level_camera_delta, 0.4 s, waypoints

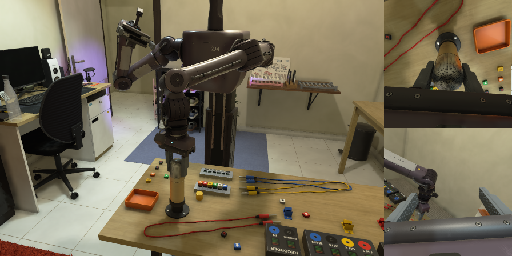R -192 65 981, 30 9 -95, -85 -43 -31, 110. L -42 445 729, 0 100 0, -82 0 57, 48. Base. Camera 607, 1 38 93, 100 -1 0

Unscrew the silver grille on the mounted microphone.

R500501499500500500500 L503503501500488499490 B500500500
